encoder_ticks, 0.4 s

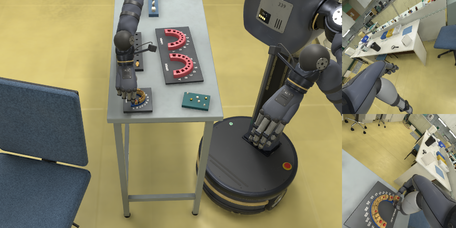R joints 86 52 -112 86 110 -33 -32, 575 -239 56, -3 -2 -100, 60 80 -3, 3, tips 15 33 124, 16 59 125, 7 44 69, -10 41 61, -21 40 56. L joints 59 48 -24 113 56 -107 34, 533 298 334, 0 0 -100, -100 0 0, 96, tips 15 12 123, 21 -106 124, 4 -106 125, -13 -107 122, -28 -104 102. Torso joints 748. Base. Camera 1223 611 1178, -47 -46 -75, -73 69 3
3031,2635,770,3026,3296,1674,1686,3,15,33,124,16,59,125,7,44,69,-10,41,61,-21,40,56,2723,2599,1777,3328,2680,826,2436,96,15,12,123,21,-106,124,4,-106,125,-13,-107,122,-28,-104,102,748,0,0,2048

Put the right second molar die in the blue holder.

3019,2631,771,3020,3293,1683,1684,0,14,36,123,16,56,124,7,44,68,-10,41,61,-21,40,55,2723,2600,1777,3328,2680,827,2435,96,15,12,123,21,-106,124,4,-106,125,-13,-107,122,-28,-104,102,748,0,0,2048
